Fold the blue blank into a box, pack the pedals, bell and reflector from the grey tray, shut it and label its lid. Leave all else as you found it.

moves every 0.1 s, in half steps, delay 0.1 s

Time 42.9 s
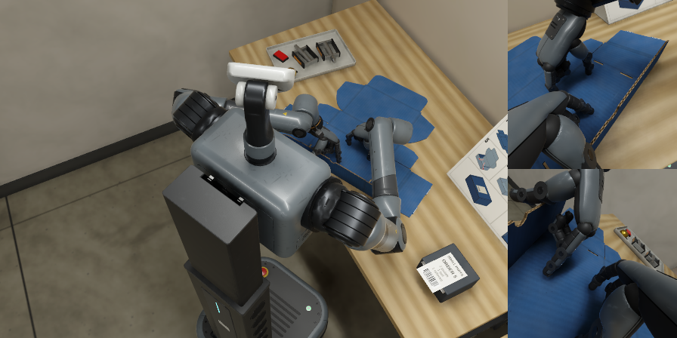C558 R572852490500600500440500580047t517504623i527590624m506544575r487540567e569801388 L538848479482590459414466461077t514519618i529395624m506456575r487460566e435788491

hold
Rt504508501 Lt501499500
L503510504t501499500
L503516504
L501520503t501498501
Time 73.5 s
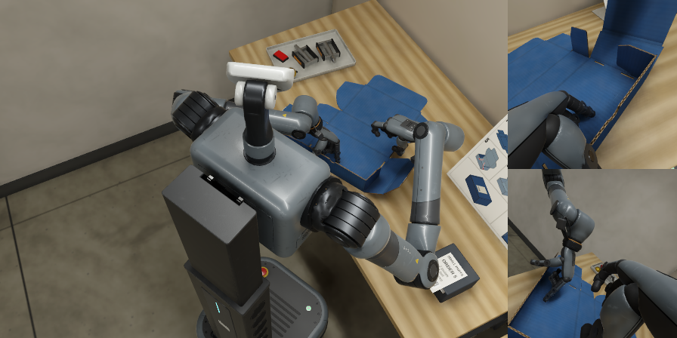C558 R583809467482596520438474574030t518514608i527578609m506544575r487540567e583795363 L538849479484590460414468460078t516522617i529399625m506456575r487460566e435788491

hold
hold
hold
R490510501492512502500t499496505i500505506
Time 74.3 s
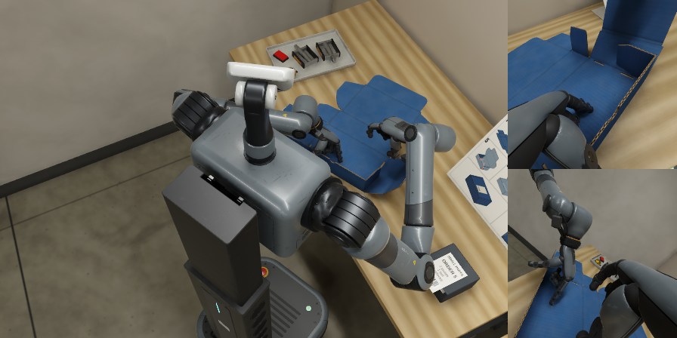C558 R578812467482598512449480583044t517506619i527588622m506544575r487540567e580797361 L538849479484590460414467461082t516522617i529391622m506456575r487460566e435788491

R475522500478528504500t501488498i501510500 Li500497499
R473522499478528504500i501508498 Li500498499
R473520499479528505500t500497499 Li500498499
R473520499479528505500i500503499 Lt497494502i500499499
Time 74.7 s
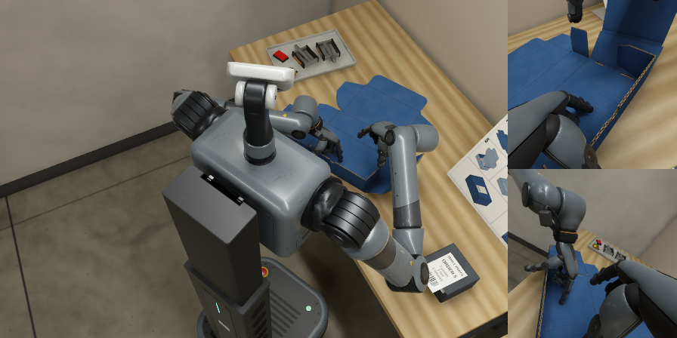C558 R572816465481598501468493594068t517489622i529602624m506544575r487540567e577798361 L538849479484590460414468461082t516522617i529391622m506456575r487460566e435788491

R474520502479526505500 Li500500499
R474522502478526506500 Li500502501
R475522500477528506500 Li499505502
R473522499478528504500 Li499507503
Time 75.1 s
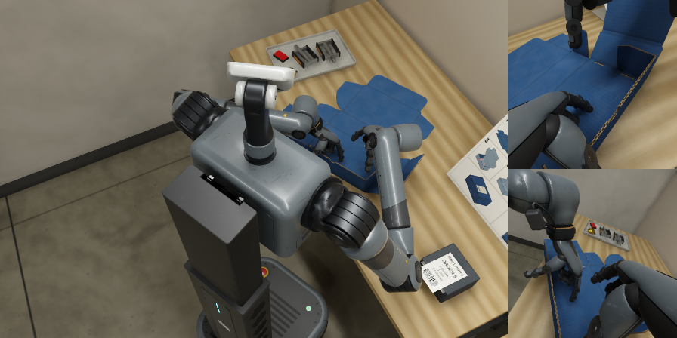C558 R565820464476597490488507599071t517487622i529606623m506544575r487540567e574801362 L538849479484590460414468461082t516523616i529391621m506456575r487460566e435788491

R473520499479528505500 Li499509503
R473522499479526505500 Li499511503
R475524500479526505500 Li499512503
R477536501480524503500 Li499513503
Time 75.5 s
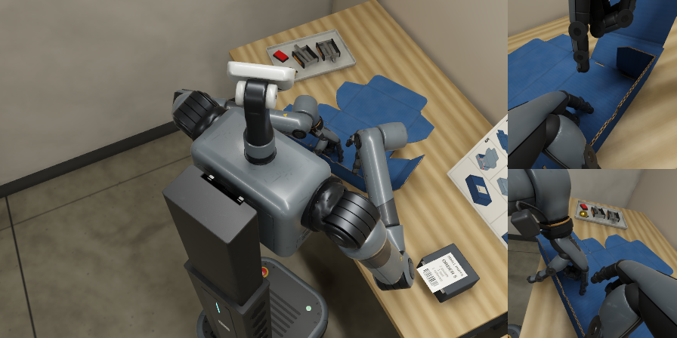C558 R559824463469593481508523597071t517487622i529606623m506544575r487540567e570803364 L539849480484590460414468461081t515522616i529394623m506456575r487460566e435788491

R483550502483520502500 Li498514503
R493570505490512501500 Li499513503
R501584507
R504574509 Lt499494502i499509502
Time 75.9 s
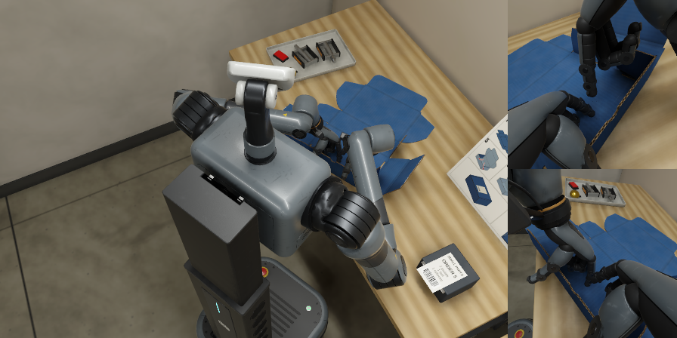C558 R555834463464590475521534592071t517487622i529606623m506544575r487540567e566805366 L539849480485591460414468461077t515522617i528401625m506456575r487460566e435788491

R506554510
R505528507500500500500
R503510504 Lt499494503
R503502504
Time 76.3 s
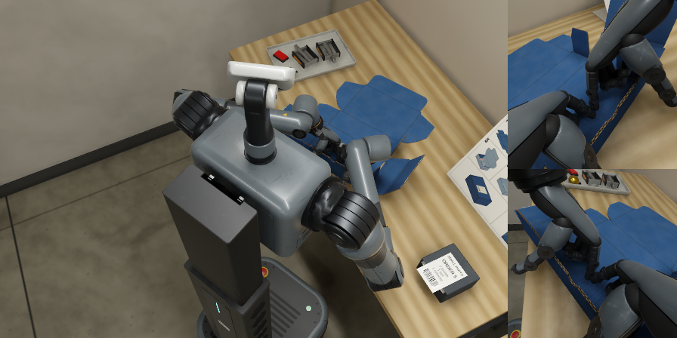C558 R556846464464590474521534591071t517487622i529605624m506544575r487540567e565805365 L539848480485590460414468460076t516523616i528404626m506456575r487460566e435788491

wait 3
R501500503
R500498500
hold
Li499505501
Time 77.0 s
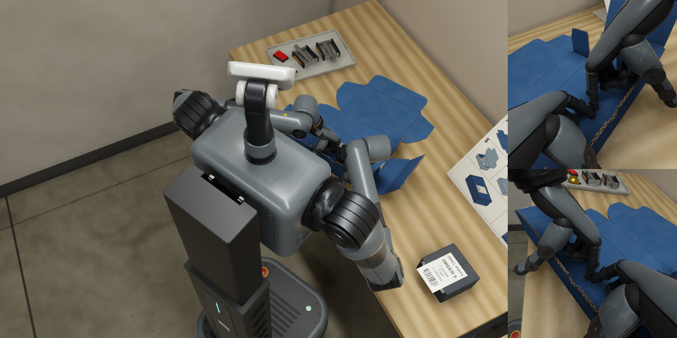C558 R555845464464590475521534591071t517487622i529605624m506544575r487540567e565805365 L539849480485591460414468460074t516521617i528405626m506456575r487460566e435788491

Lt499496502
hold
Li499504501
R503506504 Lt499496501
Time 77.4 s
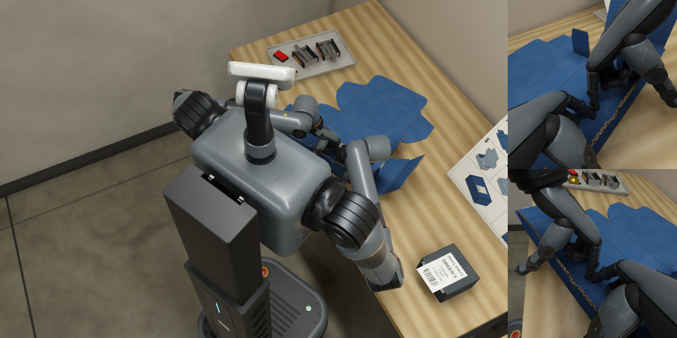C558 R555845463464590475521534591071t517487622i529605624m506544575r487540567e565805365 L539849480485591460414468460073t516520618i528405626m506456575r487460566e435788491

R501510503 Li500503501
R501514503 Lt499496501i500502500
R503516504 Li500502500
R503516504 Li500501500
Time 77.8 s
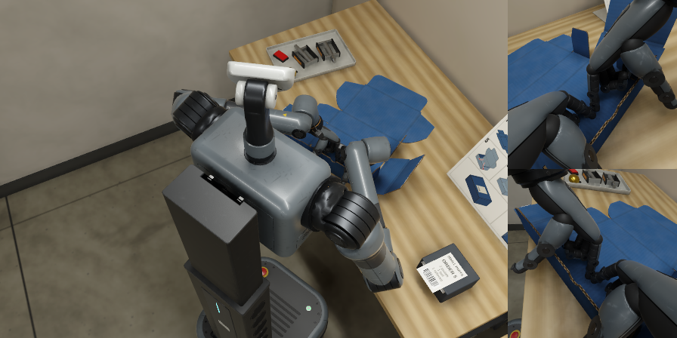C558 R555847463464590475521534592071t517487622i529604624m506544575r487540567e565805364 L539848480485591460414468460076t516522617i528404626m506456575r487460566e435788491

R503518504 Li500501500
R501518503
R502522501 Li500501500
R500524500i500504499 Li500501500
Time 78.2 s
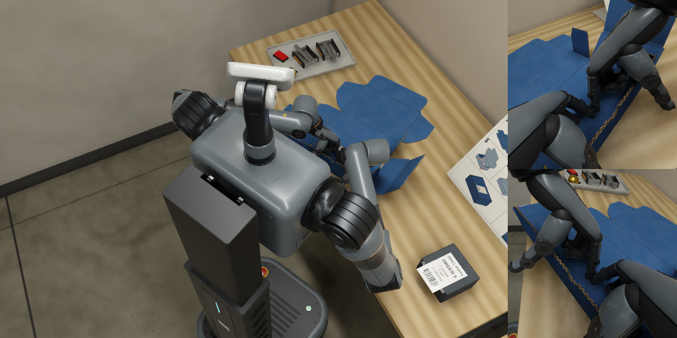C558 R555848464465591477522532592070t517487622i529603624m506544575r487540567e564806364 L539848480485591460414468460076t516522617i528403626m506456575r487460566e435788491

R500526500
R500528500i500506498
Ri501507497
Ri501508497 Li500503500
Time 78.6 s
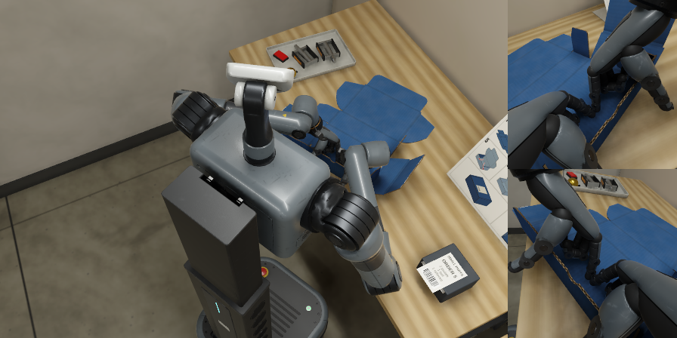C558 R555849464465591479522530593069t517487622i529601625m506544575r487540567e564806363 L538848480485591461414468460076t516522617i528402625m506456575r487460566e435788491

R502524501i501509496 Lt498495502
Ri501510496 Li500504501
R502526501i501511496
R502528501i501512495 Li499505502
R502530501 Li499506501
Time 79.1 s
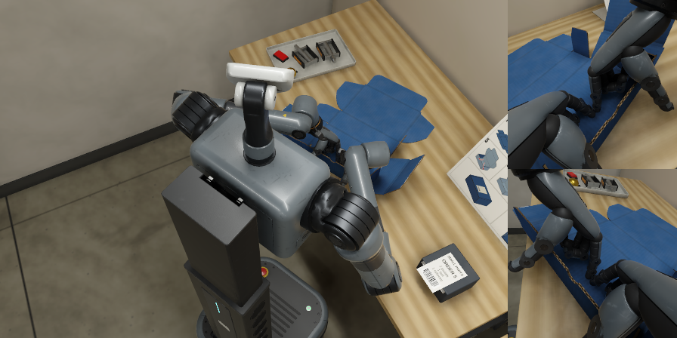C558 R555849464465591479522529593069t517487622i529601625m506544575r487540567e564806363 L538848480485591461414468460076t516522617i528402625m506456575r487460566e435788491

Ri501513495
Ri501514494
L496510500t500490505i499506501
Ri501515493 L495468502t501489506i500505500
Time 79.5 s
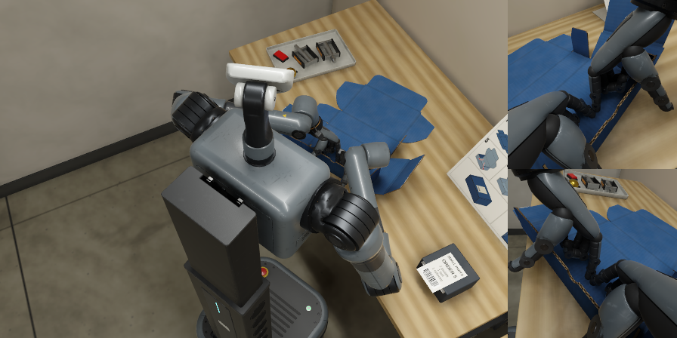C558 R555849464465591480522529593069t517487622i529601625m506544575r487540567e564806362 L538848480485591461414468460076t516522617i528403625m506456575r487460566e435788491

Ri502516493 L501428510497502501500t501490505i500502499
L508410518502504496500
L510424524506506489500i500502499
L516448534508508481500t500494502i500504501
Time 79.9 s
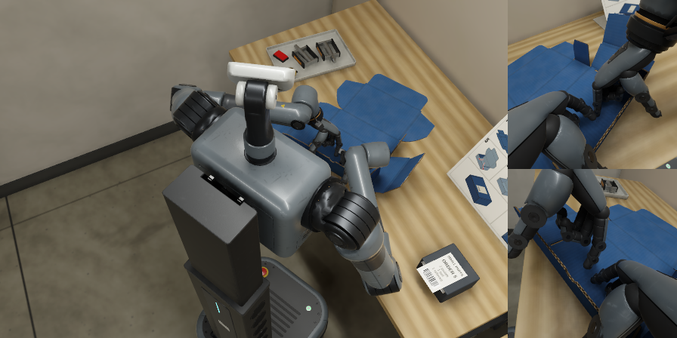C558 R555849464465591480522529593071t517487622i529605624m506544575r487540567e564806362 L538836480484590461414468461061t517510623i528408625m506456575r487460566e434784494

L519472544511510476500t500476504i498522500m500500497r500499498
R502528501 L521488550513510471500t500494501i500501499m500500499r500500501
L518496551514512469500t500494499m500500501r500500501
R501528498i501509496 L516498547514512469500t500499499i500498499m500500501r500500501
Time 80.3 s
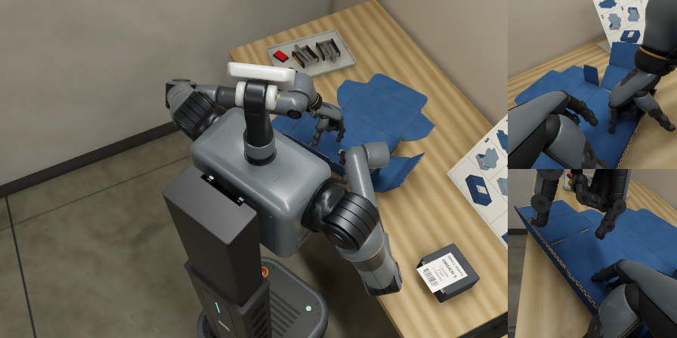C558 R555849464465591480522529593073t517487622i529608623m506544575r487540567e564806362 L542827488497595469407486465040t517495626i526422626m506456573r487460565e430781495

R501528498i501507497 L507498542515512467500t501481501i499520497m500500498r500500498
R501530498i501506497 L495498534515512467500t500503499i500498499m500499500r500499500
Rt500501500 L480500525514512469500t500504498m500500501r500500501
Ri500504498 L467500519514510469500r500500501
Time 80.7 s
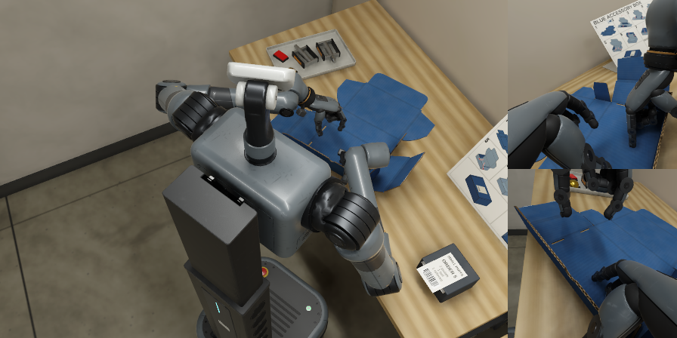C558 R555849464465592481522528594074t517487622i529609622m506544575r487540567e563806362 L543826496517596479404512475030t517488626i526426623m506456573r487460565e422779493

L454500509514510469500t500499500i500501500m500501500
Ri500503499 L441498500514512469500t500500499i500498500
Rt500502501i500502499 L429498493514512469500
Ri500501500 L422498489514512469500
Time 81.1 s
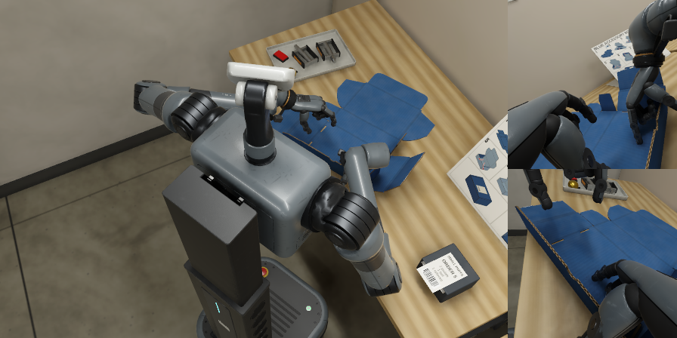C558 R555849464465592481522528594074t517486621i529610622m506544575r487540567e563806362 L534825497538592488408536486043t517495624i527415624m506457575r487460567e408772487

Ri500500499 L423502488514512469500m500499501
Ri500499500 L424508489514512469500
L439526492512510474500e482458495
Ri500499501 L463560501506506485500
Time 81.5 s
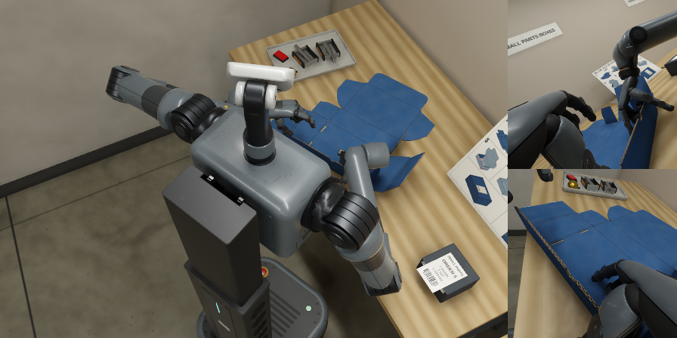C558 R556849465465592481522527594072t517488622i529609622m506544575r487540567e563806362 L518824494557582494418558500046t517496623i527411624m506456575r487460567e397754485

Ri500497501 L496572516499508493500
Ri500494502 L529556539499518497500
Ri499493502 L552532551498528499500
Rt500499500i499491503 L560514544498534499500
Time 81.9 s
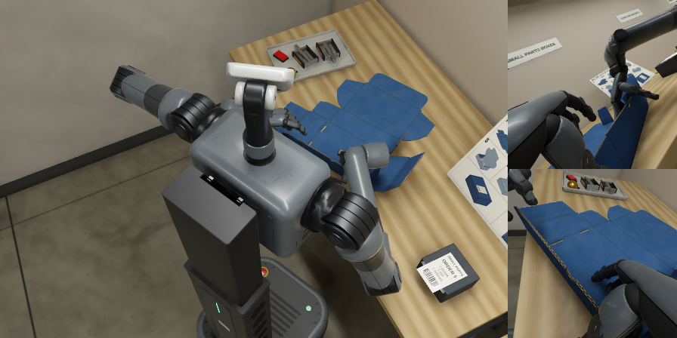C558 R555849465465592481522527594072t517488622i529608622m506544575r487540567e563806362 L515835497563577491424564509046t517496623i527411624m506456575r487460567e401759488

Ri499491503 L562506529499536502500
Ri499490503 L562502511499538502500
Ri499489503 L564502496499538502500
Ri499488503 L562502481501538503500
